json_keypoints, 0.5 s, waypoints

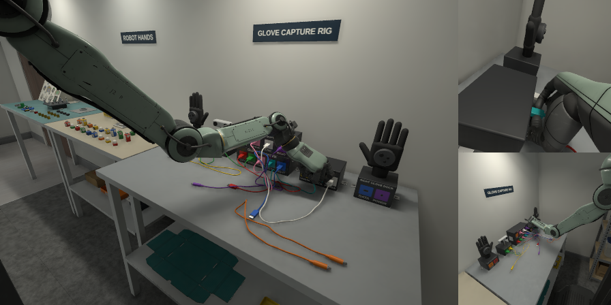R 727 -379 31, 32 -11 -94, -15 -99 6, 3, tips 19 44 128, 23 79 131, 8 54 76, -14 52 68. Base. Camera -71 -559 467, 74 53 -40, 59 -81 1
{"arm": {"points": [688.8, -366.1, 143.6, 728.8, -367.9, 29.8, 725.3, -390.6, 31.3], "thumb": [19.1, 44.3, 127.6], "index": [23.4, 78.7, 130.6], "middle": [8.1, 54.1, 76.1], "ring": [-13.5, 52.1, 67.7]}, "base": [0.0, 0.0, 0.000]}

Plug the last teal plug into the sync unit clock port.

{"arm": {"points": [664.7, -374.9, 140.1, 704.9, -373.7, 26.4, 702.9, -397.2, 27.9], "thumb": [19.2, 44.1, 127.7], "index": [22.3, 80.7, 130.8], "middle": [8.2, 53.5, 75.7], "ring": [-13.5, 52.2, 67.7]}, "base": [-0.1, 0.0, -0.001]}
